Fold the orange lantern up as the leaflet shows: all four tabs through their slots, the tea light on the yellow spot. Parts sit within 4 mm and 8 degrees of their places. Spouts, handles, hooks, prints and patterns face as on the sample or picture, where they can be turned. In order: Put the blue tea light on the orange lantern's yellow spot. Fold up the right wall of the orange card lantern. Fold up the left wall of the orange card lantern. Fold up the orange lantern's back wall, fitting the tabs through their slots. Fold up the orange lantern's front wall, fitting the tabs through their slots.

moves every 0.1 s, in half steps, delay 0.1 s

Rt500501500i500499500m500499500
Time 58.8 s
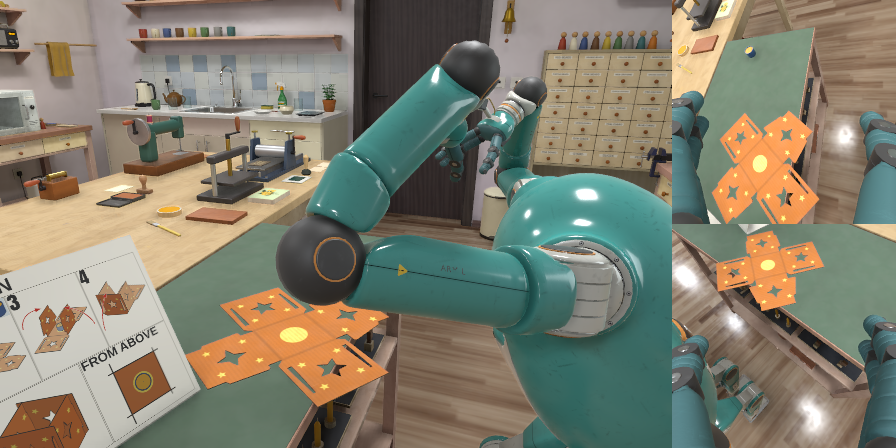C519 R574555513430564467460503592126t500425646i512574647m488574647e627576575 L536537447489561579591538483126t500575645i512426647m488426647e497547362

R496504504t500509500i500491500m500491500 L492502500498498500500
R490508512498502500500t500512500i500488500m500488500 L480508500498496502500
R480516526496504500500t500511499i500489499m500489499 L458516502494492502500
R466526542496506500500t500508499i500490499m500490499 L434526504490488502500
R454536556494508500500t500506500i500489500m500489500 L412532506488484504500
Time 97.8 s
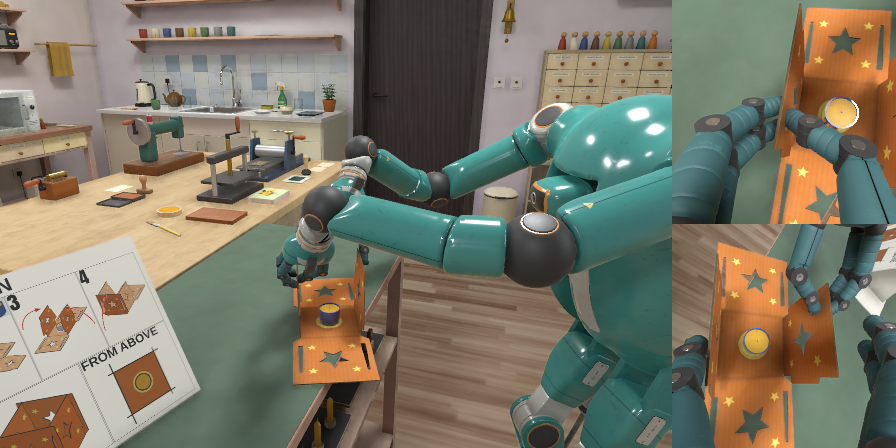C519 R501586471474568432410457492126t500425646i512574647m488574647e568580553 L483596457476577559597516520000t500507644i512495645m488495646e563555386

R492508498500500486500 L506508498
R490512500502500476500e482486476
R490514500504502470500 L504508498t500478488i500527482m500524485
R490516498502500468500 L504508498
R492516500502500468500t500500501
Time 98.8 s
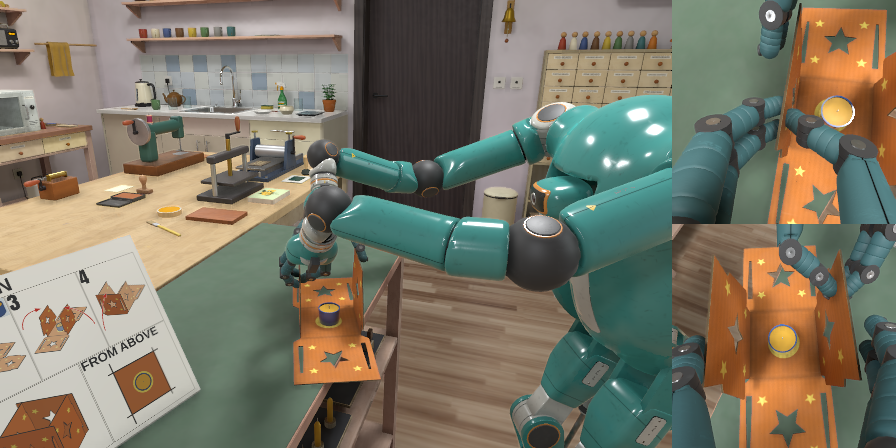C519 R498593471505575434400499490126t500425646i512574646m488574647e559570542 L484596457475577559597516520000t500508644i512495645m488495646e563555384

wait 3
R498502500
hold
R498502500
hold
hold
Lt500483492i500520488m500519489
Rt500501499 L500506498t500494498i500507497m500507497
L500504498t500501500i500499500m500499500
L498500496t500502500i500498500m500498500
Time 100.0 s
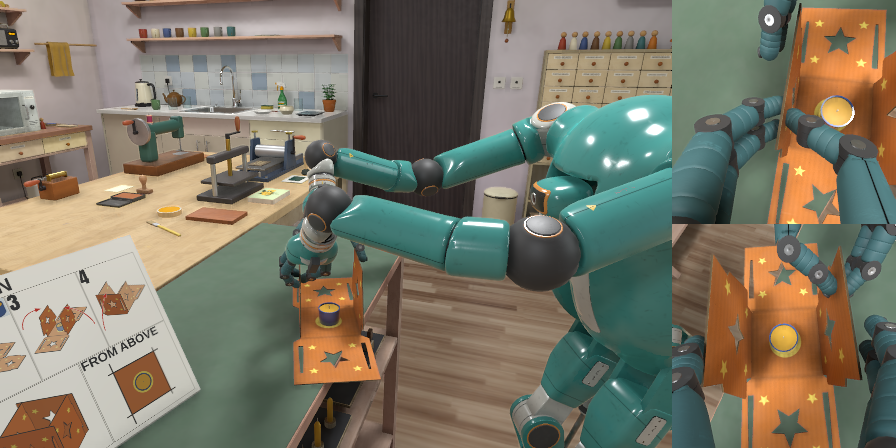C519 R498593471507575435400500490126t500425645i512574646m488574647e559569541 L484596457476577559597516520000t500508645i512494646m488494647e563555384

Rt500499500 L498490494t500503500i500497500m500498500
L500476488t500504499i500497499m500497499
L502456480502496498500t500511500i500490500m500489500
L500446470506488492500t500508501
L496454462512476482500
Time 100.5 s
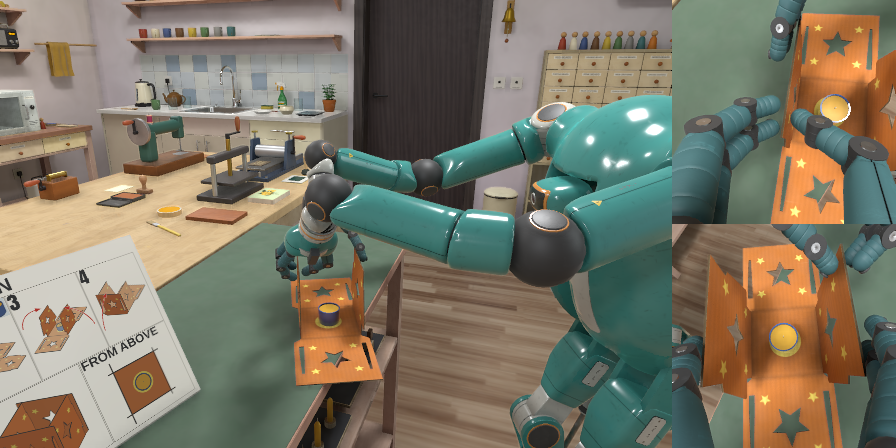C519 R498593471507575435400500490126t500424645i512574646m488574647e559569541 L484589453475577559597514522013t500517645i512487646m488487646e564552382

L490470458516464472500i500496501
L486482456518458468500t500501500
L486486458518456468500
L490490458520456470500
Rt500501501 L490492458522454472500
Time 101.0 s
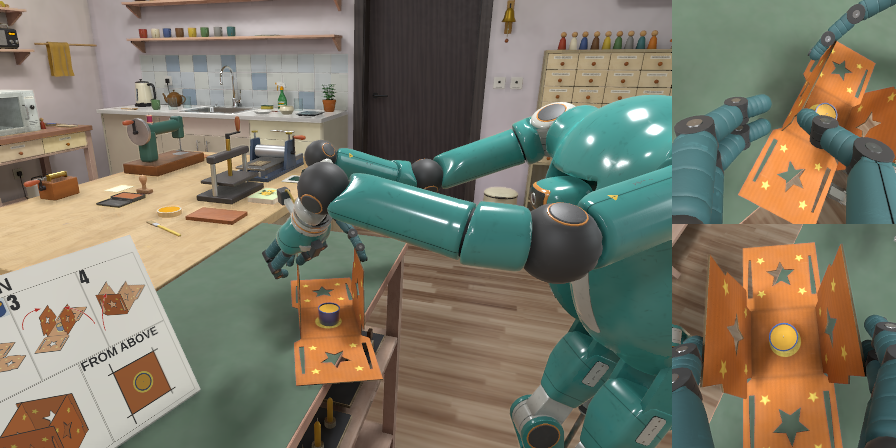C519 R498593471507575435400500490126t500424645i512574646m488574647e559569541 L481582442474574562583484554021t500520645i512481647m488481647e565549377

L492494458522454474500
L496496458522454474500
L498500458524454476500
L502502458524454478500
L506508456526454478500
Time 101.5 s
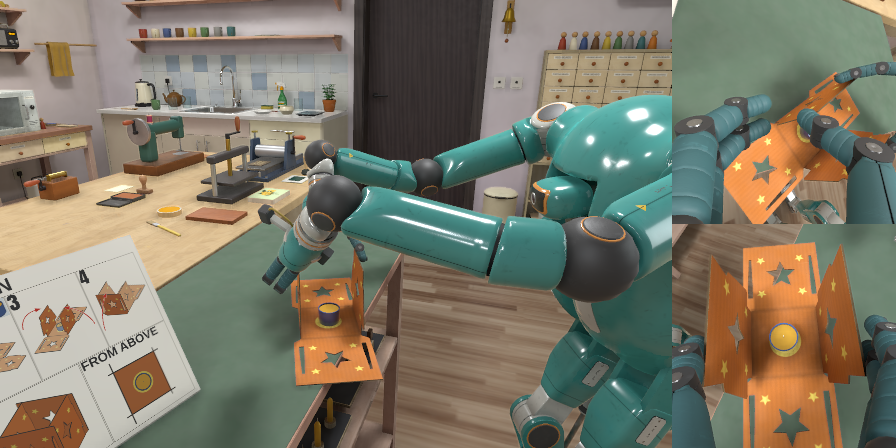C519 R498593471507575435400500490126t500425646i512574646m488574647e559569541 L479580431463568564547454575022t500520645i512481647m488481647e570550368

Rt500501500 L510512456528454480500
L514520456530454484500
L520524458532456488500
L532534458536456490500
L540544460538460492500e574524444
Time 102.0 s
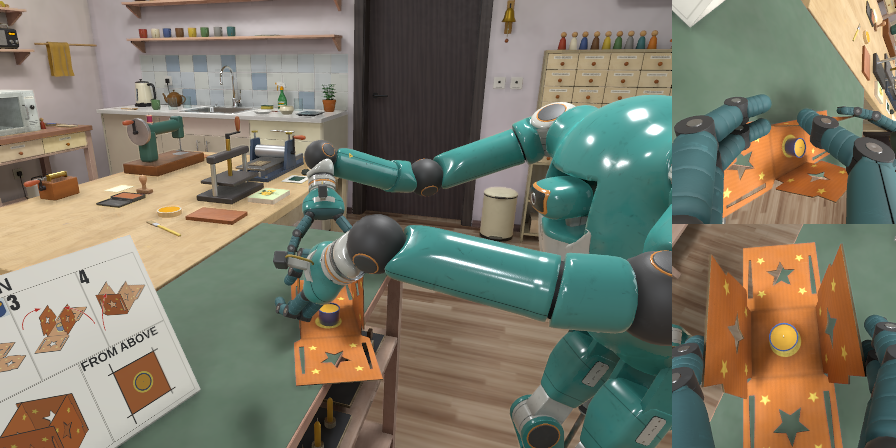C519 R498593471507575435400500490126t500425646i512574646m488574647e559569541 L483585419446556563506428570022t500520645i512481647m488481647e582555355

L554562462544466496500
L564572468546474500500
L568580474544484504500
L568582480542494508500
L570586484540502508500
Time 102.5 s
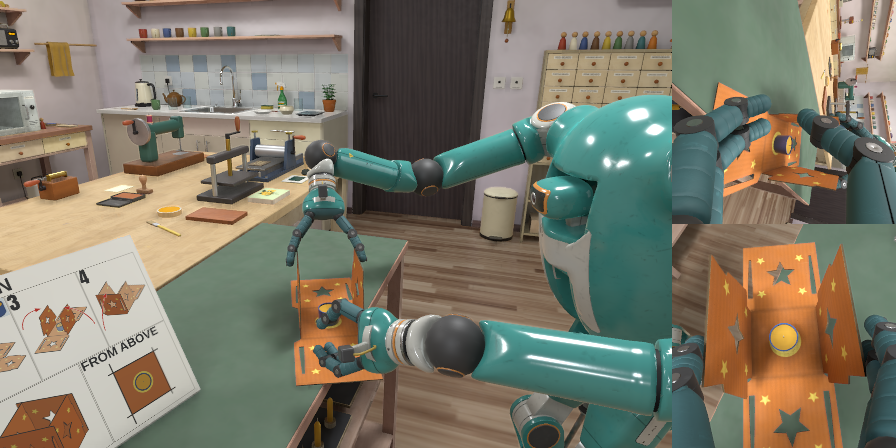C519 R498593471507575435400500490126t500425646i512574646m488574647e559569541 L498602410432532566491407536022t500520645i512481647m488481647e605570344

L572586486536508508500
L570586492534514508500
Rt500499500 L558580504532516510500
L520554528522510508500
L480526548508504502500
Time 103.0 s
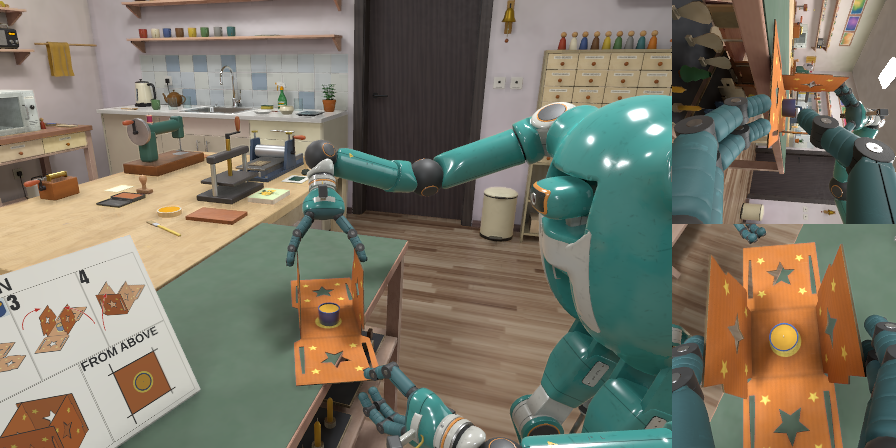C519 R498593471507575435400500490126t500424645i512574646m488574647e559569541 L515623409437503578500400504022t500520645i512481647m488481647e625602361

Rt500501500 L460508554500502500500
L460506548
L470502538
L480502526
L490502512
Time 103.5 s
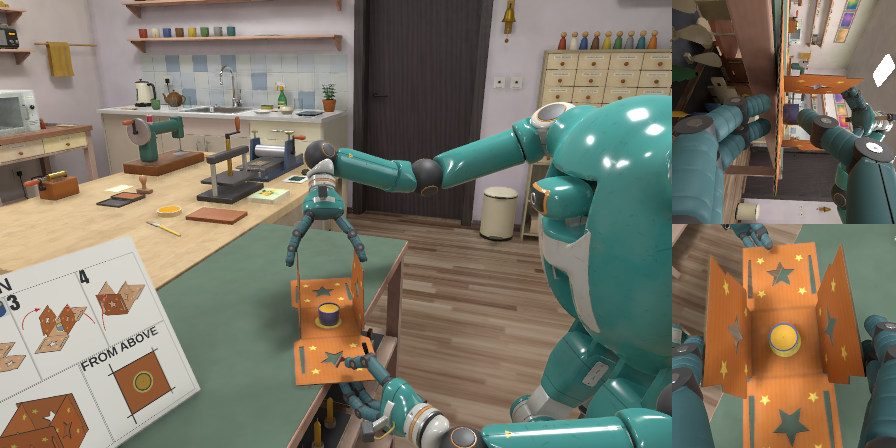C519 R498593471507575435400500490126t500425645i512574646m488574647e559569541 L506625421438502579501400503022t500520645i512481647m488481647e616605370

L496500504
hold
hold
Lt500496500i500505500m500505500
Lt500495500m500506500
Lt500495500i500506500m500506500
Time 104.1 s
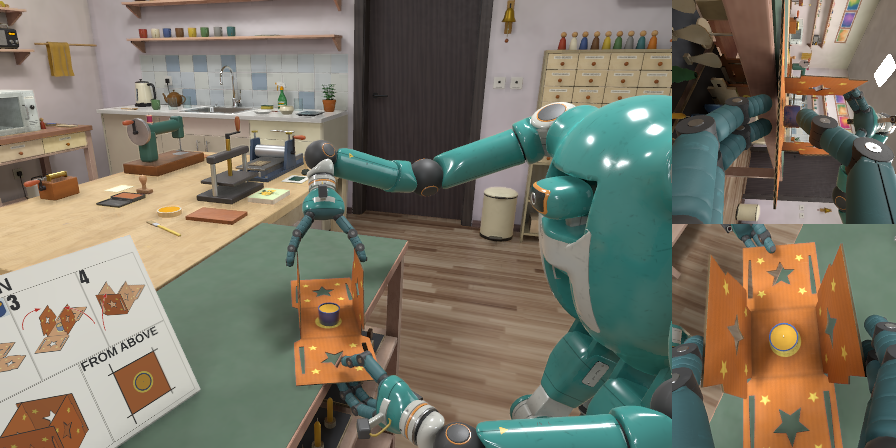C519 R498593471507575435400500490126t500425645i512574646m488574647e559569541 L505625423438502578501400503018t500518645i512483647m488483647e615606371

Lt500495500i500506500m500506500
Lt500495500i500506500m500506500
Lt500495500i500506500m500506500
Lt500495500i500506499m500506499
Lt500495500i500505499
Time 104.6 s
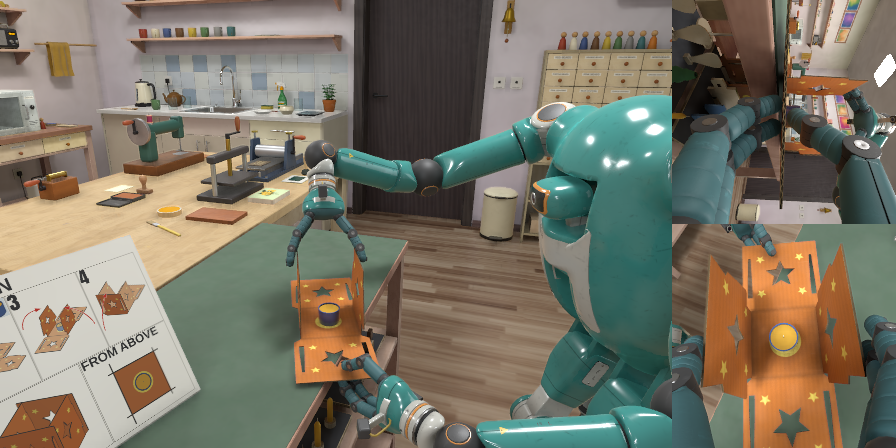C519 R498593471507575435400500490126t500425645i512574646m488574647e559569541 L505625422438502578501400503002t500510645i512492647m488492647e615606371

Rt500500501m500499500 Lt500499500i500501500m500501500
L500498500496500498500t500489494i500509496m500509496
L500494500490500498500t500478487i500518491m500518491
L498488500482500496500t500472481i500524486m500524486
Rt500501500m500501500 L498486500474500492500t500473482i500523487
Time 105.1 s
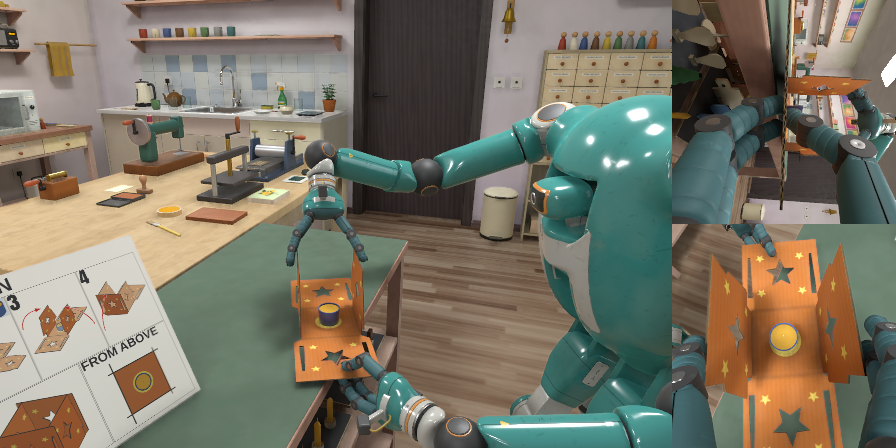C519 R498593471507575435400500490126t500424646i512574646m488573647e559569541 L505624423438507578499400508000t500507645i512494646m488494646e615604369

L498482502470500490500i500523487m500523487
Rt500501500 L500482502466500490500
L500478504464500490500t500474483
L500476506464500490500
L500478508466500492500
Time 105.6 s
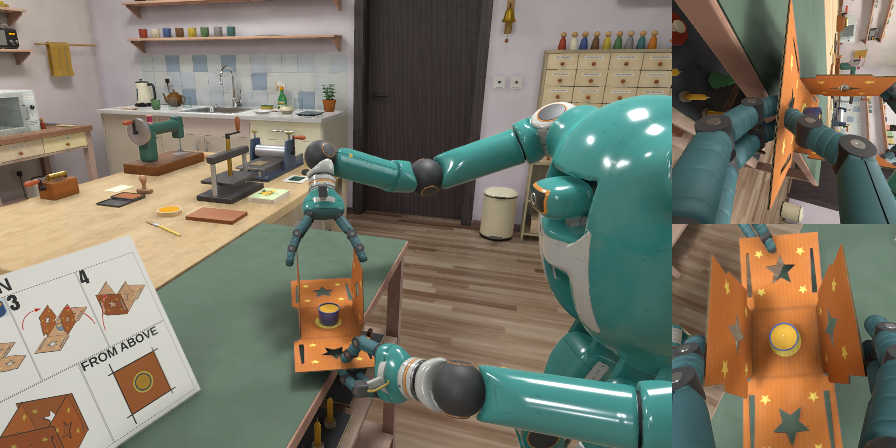C519 R498593471507575435400500490126t500425646i512574646m488575646e559569541 L505620423439535571491408538000t500507644i512494646m488495646e610587352

Rt500500499 L500478508466500492500e444388470
L500476508466500490500i500525486e456420490
L500474510464498490500
Rm500499500 L498474512464498492500
L496474512464498494500
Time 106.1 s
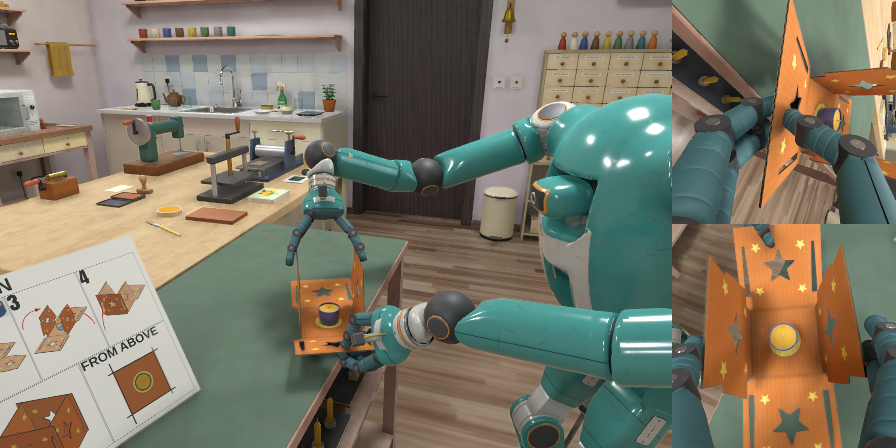C519 R498593471507575435400500490126t500425645i512574646m488575646e559568541 L505614425443560555484426565000t500506644i512493647m488495646e597563346

L494474514466498494500
Rt500500501 L496478514468498496500
L498482512476500496500
L500488506484500498500t500475485i500527485
L500496502492500498500
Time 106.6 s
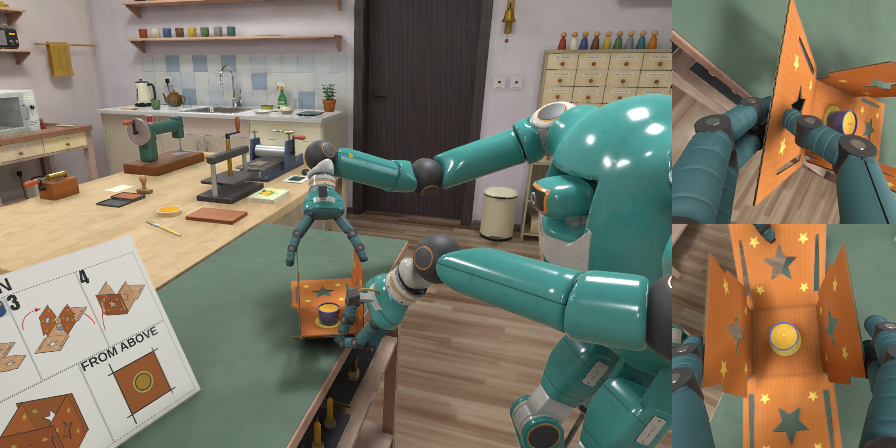C519 R498593471507575435400500490126t500424645i512574646m488574646e559569541 L505608428445575536480446582000t500506643i512493647m488495646e588559351

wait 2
Rt500501500 L500500500
L500500500498500500500
R498502500 L500498502494500500500
R498504500 L500494506492500500500
R498504500 L498488512484500498500t500476485i500527483
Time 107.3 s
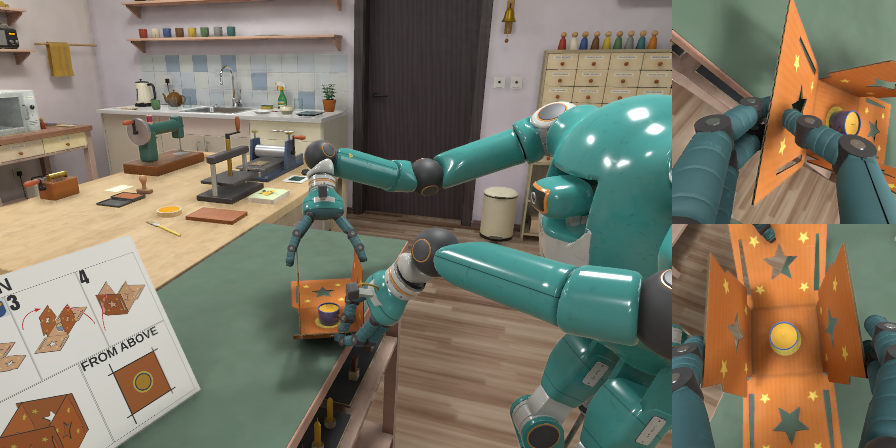C519 R498593471507575435400500490126t500425645i512574646m488574646e559568541 L505608428445577533480449584000t500506644i512492647m488495646e587558352

L498484516476500496500
L498480522470500496500
L498480526466500496500
Rt500501501 L496480528464500496500
L496482528464500496500
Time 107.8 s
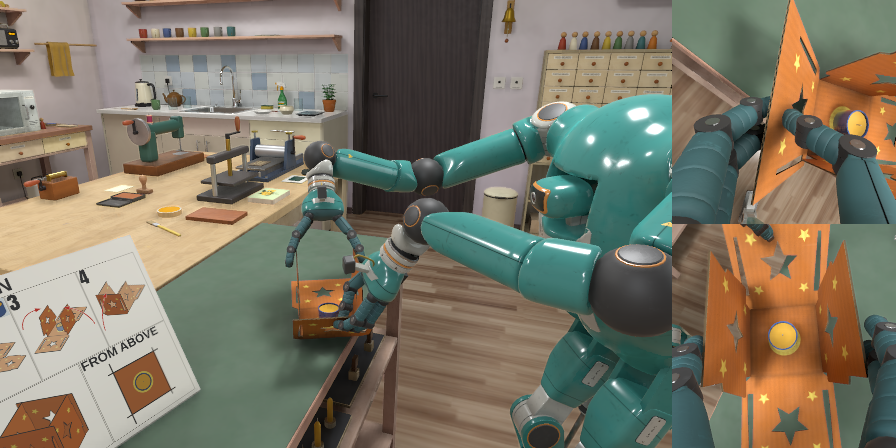C519 R497594471507575435400500490126t500425645i512574646m488574646e559568540 L504604432447583515479469593000t500506644i512493647m488495646e577554360

L496484528466500496500
Rm500499501 L496484530466500496500
L496486532464498494500
L496488532464498496500
L496490530468500496500
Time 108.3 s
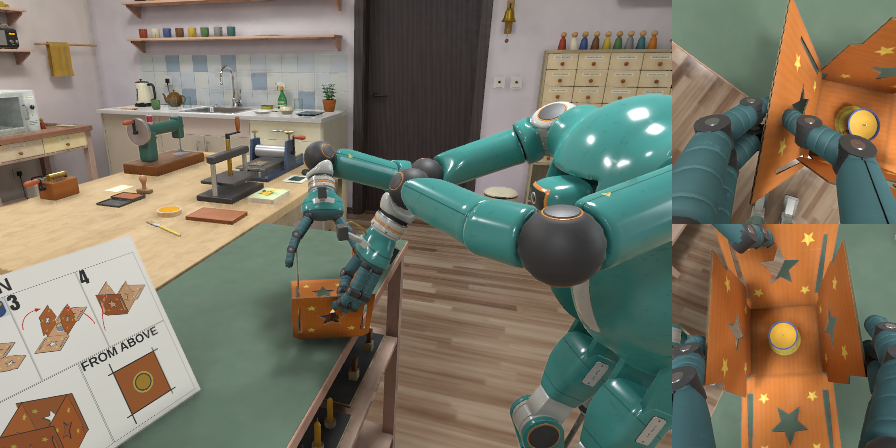C519 R497594471507575435400500490126t500425646i512574646m488574647e559568540 L504599439450586487477501597000t500506643i512492647m488495646e565549378

Rt500500499 L498492526470500496500t500477486i500528483
L498496520478500498500
L498498514486500498500
Rt500499500
hold
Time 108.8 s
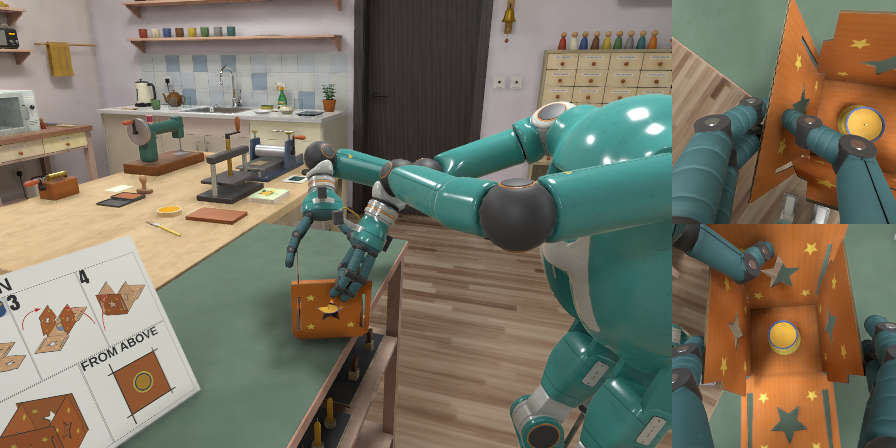C519 R497594471507575435400500490126t500426645i512574646m488574647e559568540 L503597445452582468477524594000t500506643i512492647m488495646e559545394

hold
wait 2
Rt500501500 L500500500498500500500t500477487i500529482
R500500498 L502500498
R502500498
hold
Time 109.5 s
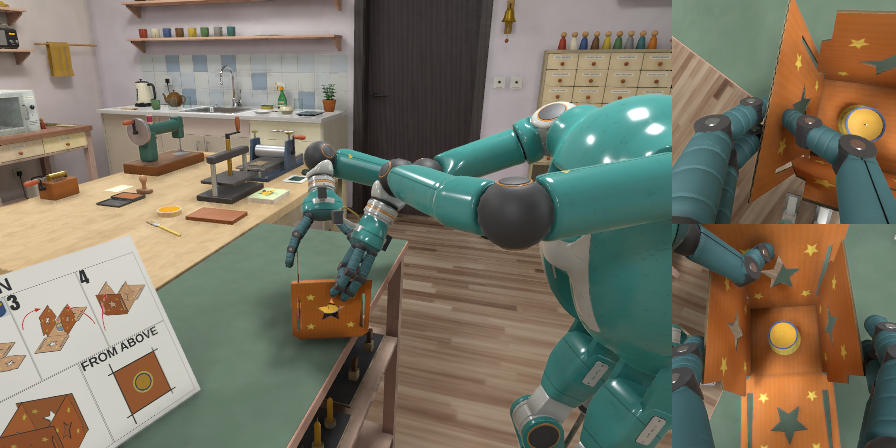C519 R497594471507575435400500490126t500425645i512574646m488574647e559568540 L503597445452582467477524594000t500506644i512492647m488495646e559545394

Rm500500499
hold
hold
Rm500501500 L500500504496500500500
L498502508492500498500
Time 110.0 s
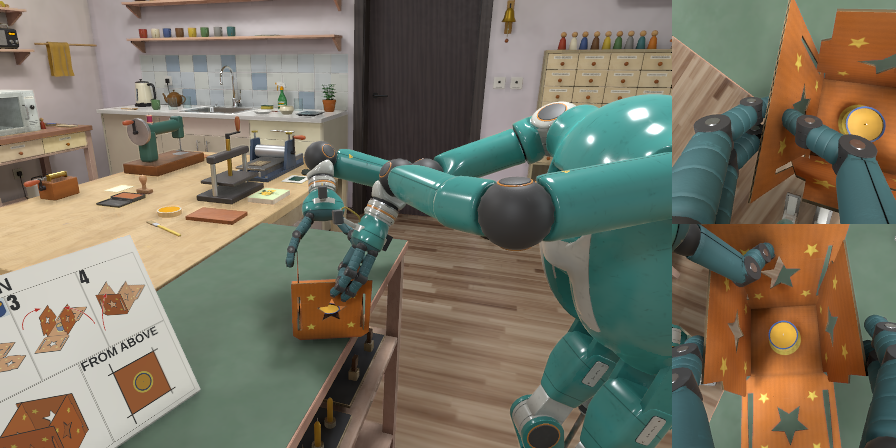C519 R498594471507575435400500490126t500425645i512574646m488574646e559569541 L503597445452582467477525594000t500506644i512492647m488495646e559545394

R498490508 L498502514486500498500
R498478516 L498504518482500498500
R496462530 L498504520480500498500
R496452544 L498506520480502498500e494488550
R494462560 L500508518484502498500e494482544
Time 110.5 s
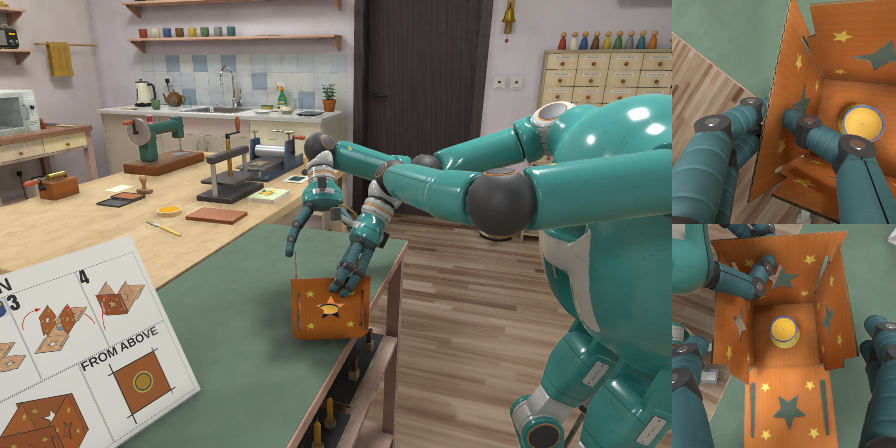C519 R497588475507575435400500490126t500425645i512574646m488574646e558567543 L503597449453577456477538590000t500506644i512492647m488495646e557544404

R494482568 L500506514488500498500t500478488i500530481e496484534
R494498558 L500506512e498494520
R496498542 Le500500508
R498498520
Lt500479488i500531480m500524486
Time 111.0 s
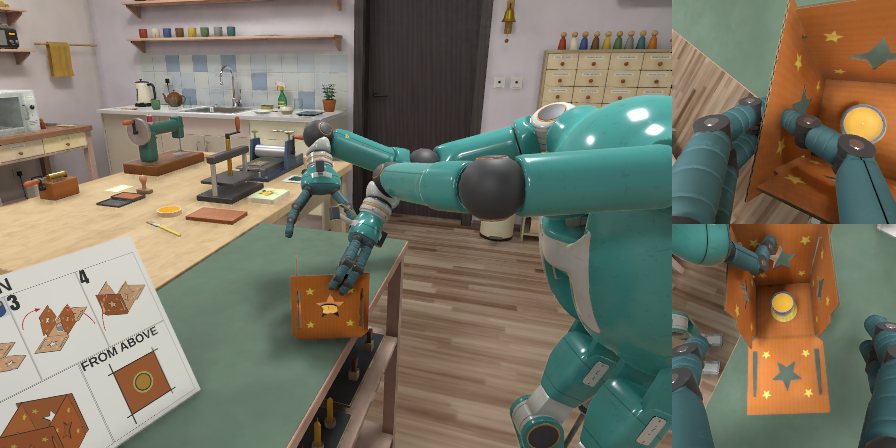C519 R496584490506575435400500490126t500425645i512574646m488574646e559564551 L502597451454573450477544587000t500505643i512492647m488494647e556541411

R500502500
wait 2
R504502500500504502500 L500506502504502498500
R510504502498508504500 L500506500508504500500
R520506506494516508500 L502504500518506500500
R532508508492522514500e550564546 L500504498526508500500
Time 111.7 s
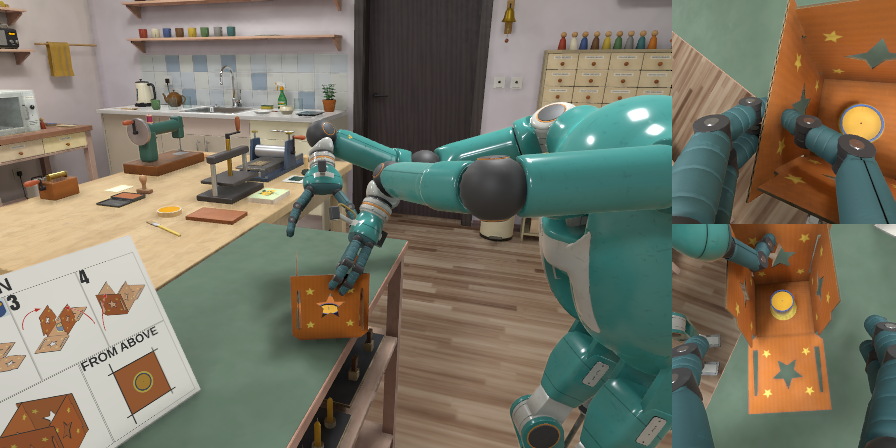C519 R497585490504575434400499493126t500425645i512574646m488574646e560566553 L502597451453575453478542588000t500505643i512492647m488494647e556541409

R540512510490526516500e562574550 L500504498532510502500
R544512510490528518500e570572548 L500502498534512504500
R548516510490530518500 L500502496536512502500
R548514508488528520500 L500498498536512502500
R548518506488528520500 L500494496536512502500
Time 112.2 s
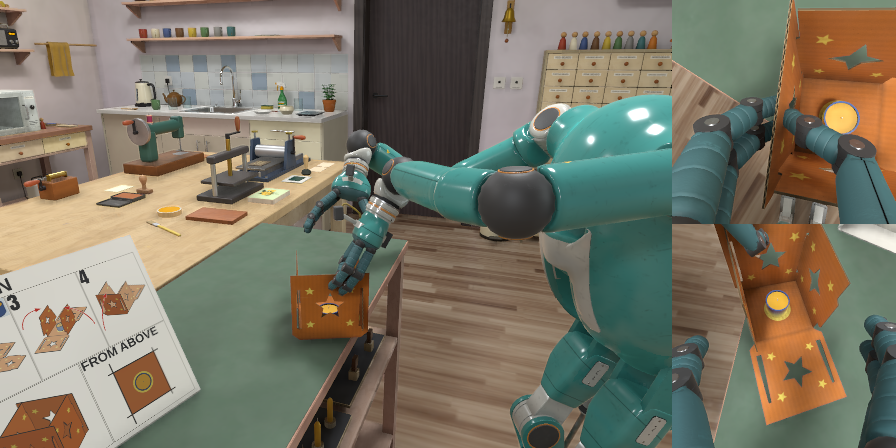C519 R507587493476568431403484519126t500425645i512574646m488574646e577584566 L502597451449583479486516598000t500506644i512494646m488494647e559542392

R550518506486528520500 L496490498534516502500
R552520506486526520500 L488486496524522502500i500527483m500524486
R554524506486526520500e602566498 L482486498514530502500
R556528504486526520500e614568486 L476488502506534500500
R558534504484524520500e626562476 L474494502502536500500
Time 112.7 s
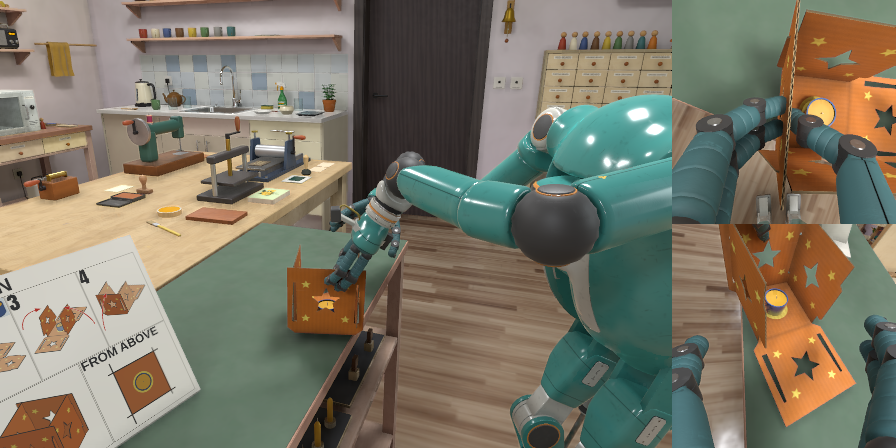C519 R520592495446552434416472546126t500425645i512574646m488574646e602601571 L500594451447584510504491600000t500508645i512496645m488494647e564544377

R560538502482522520500 L474494504502538500500t500475486i500525484
R564546500480522520500 L474500504500538500500
R568554498478520520500 L474500506500536500500
R572566496474514520500 L474500508502536500500
R570576492470506514500 L474502510502536500500
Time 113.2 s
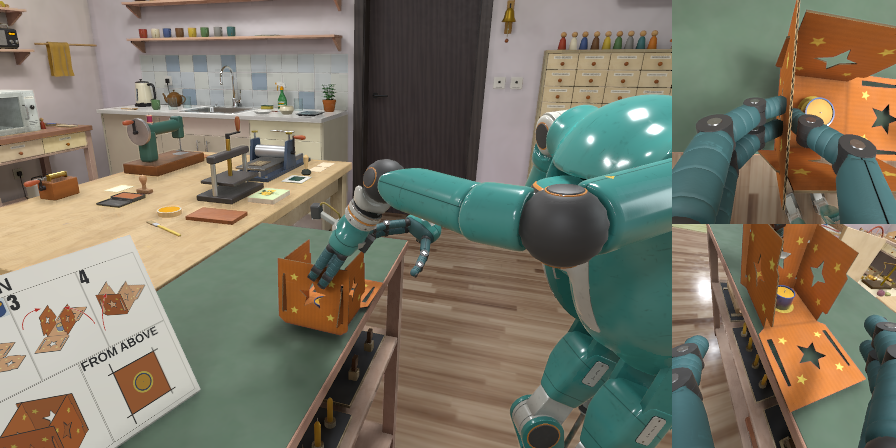C519 R535602496424528441435468569126t500425645i512574646m488574646e641614562 L493593452454585527537490592000t500508645i512496645m488494647e565543376

R568586488468498508500 L474506510500536500500
R556588486468490500500 L474506512500536502500
R542584488470484492500 L476508512502534502500
R528574490476480486500 L482510510500526502500
R518562492482480486500 L488512506496516502500
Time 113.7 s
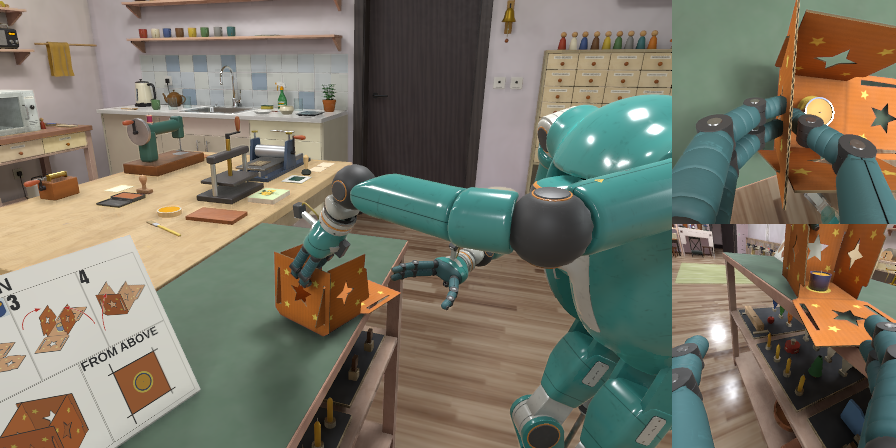C519 R552623492426508434433487573126t500425645i512574646m488574646e650604579 L487594456465584542565490575000t500508645i512496645m488494646e563546381

R512542492486484488500 L494510504494508504500t500475485i500524485m500525485
R508524494492490492500 L498508502494504506500
R504512496496494496500
R502504498 L502502500
hold
